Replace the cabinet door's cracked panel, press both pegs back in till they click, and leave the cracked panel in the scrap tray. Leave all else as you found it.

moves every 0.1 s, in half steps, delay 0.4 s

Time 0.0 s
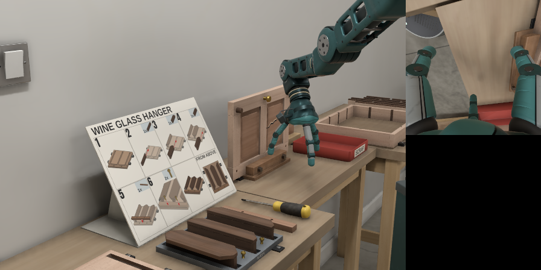C515 R570619630500600500477500597148t500416653i573542653m427542653e585536589

hold
R500500504502500501500t500506500i495497500m505497500
R496498511506500501500t500512500i490494500m510494500
R492496526514500504500t500511500i490494500m510494500
R487496539521500508500t500509500i491495500m509495500
R483496550529502510500t500506500i491495500m509495500
R482494552535502511500t500505500i491495500m509495500
R482490543537500512500t500505500i491495500m509495500
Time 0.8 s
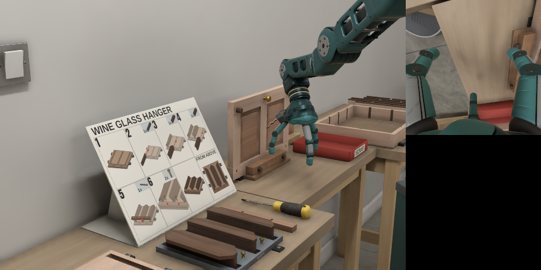C515 R569618631499600503477497597134t500425653i565538653m435538653e585536589

R484486532537500512500t500507500i491495500m509495500
R483482513537500512500t500508500i491495500m509495500
R482480492537500512500t500508500i490494500m510494500
R479476469534500513500t500508500i490494500m510494500
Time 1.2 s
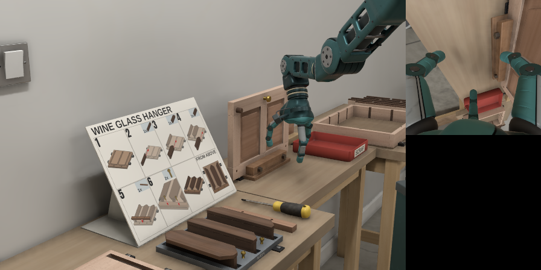C515 R566617642492596525479473594113t500433653i555532653m445532653e587542584

R475472451533498515500t500508500i490494500m510494500
R467468430528496516500t500508500i490494500m510494500
R459466414523494516500t500508500i489494500m511494500
R453466406519490515500t500511500i489494500m511494500
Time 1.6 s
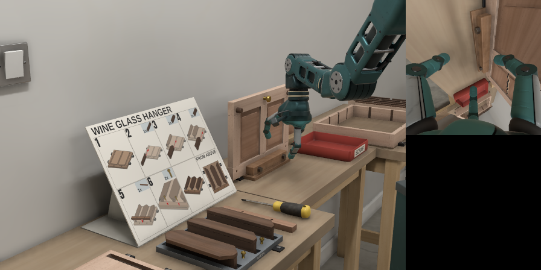C515 R562613644483585550482448583090t500442653i544525653m456525653e590556571

R447468405515488513500t500512500i495497500m505497500
R445472408511486513500t500513500i496498500m504498500
R443474411506484513500t500506499i498499499m502499499
R439474409504484514500t500512496i483490493m517490493
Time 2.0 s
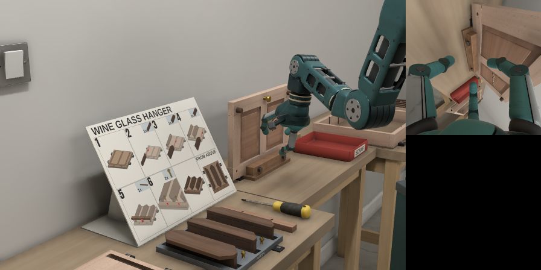C515 R554606628472572564487431571065t500452653i532518653m468518653e594568549

R438474411502482513500t500503500i499499500m501499500
R438476411500482512500t500507498i492495497m508495497
R438478411498480511500t500517494i483490491m517490491
R441478410498478511500t500500501i505503502m495503502
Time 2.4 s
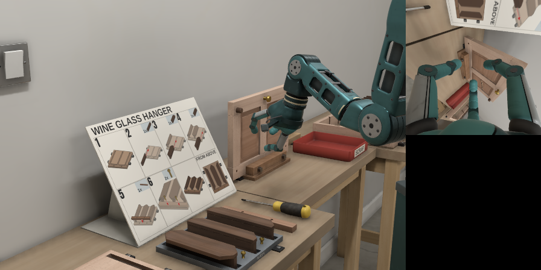C515 R542599608459564565486425565048t500465652i527515652m473515652e599572533

R442478409496478511500
R443480407496478511500
R447482407495478509500
R451482405495478509500
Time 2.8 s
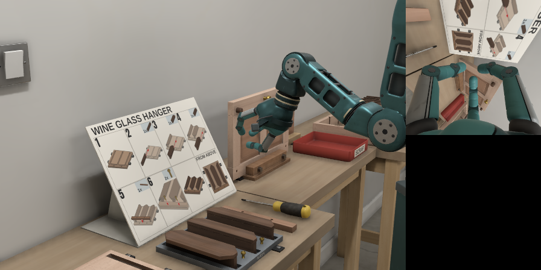C515 R528594588446560559484424563015t500479648i511507646m489507646e602573526

R453480401493476508500
R457482399493476508500
R461482399493476508500
R468484396492476507500
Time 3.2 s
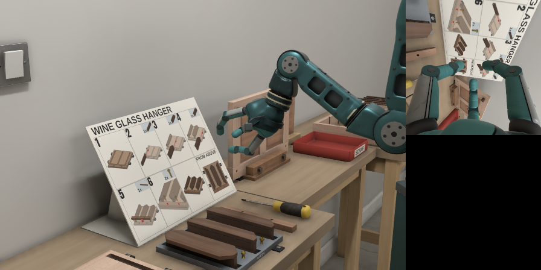C515 R516589567433557547479424562042t500470652i525515653m475515653e603573524

R473484394492476507500
R478486395493476505500
R483486393491476504500
R489484392491476504500
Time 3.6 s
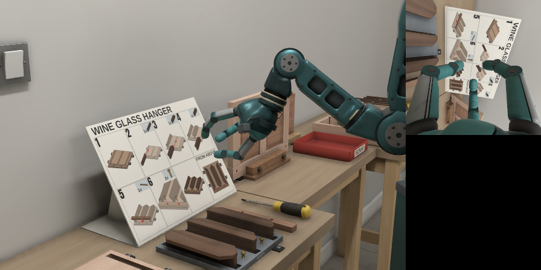C515 R507586545423555532473426562043t500470652i525515653m474515653e602573523

R496486391492476502500
R502486393490476501500
R507486391490476501500
R514488392490476501500
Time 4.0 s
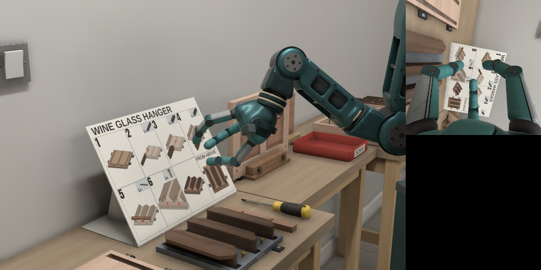C515 R503582521417554515465429561043t500470652i525515653m474515653e601573522

R520488394491476499500
R523488400493476500500
R526488411493478500500
R524492426494482499500
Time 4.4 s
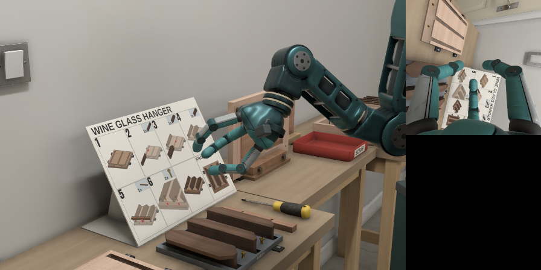C515 R504579497416554497455432558043t500470652i525515653m474515653e599573520

R520494442494486499500
R514496460496490500500
R510496475498494499500
R505498487498496499500
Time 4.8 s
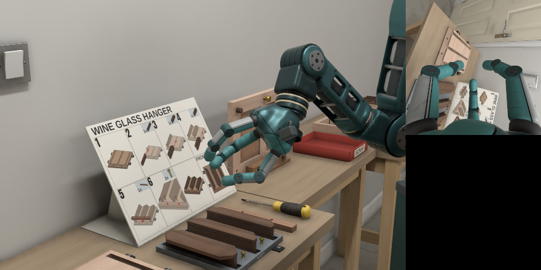C515 R509577476417553481446435554043t500470653i525515653m474515653e597573517

hold
hold
R500500500
B500500498
